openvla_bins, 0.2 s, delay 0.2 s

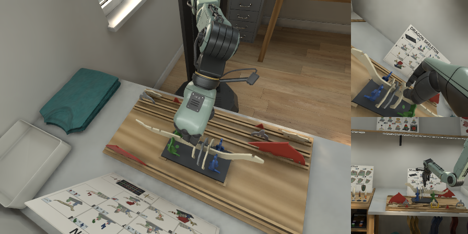R 61 58 522, 5 54 84, -51 74 -44, 0, tips 20 42 148, 22 69 150, 8 54 76, -13 51 67. Base. Camera 656, -14 -53 -84

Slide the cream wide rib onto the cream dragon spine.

128 128 128 126 128 131 0 128 128 128 128 128 128 128 128 128 128 128 128 128 128 128
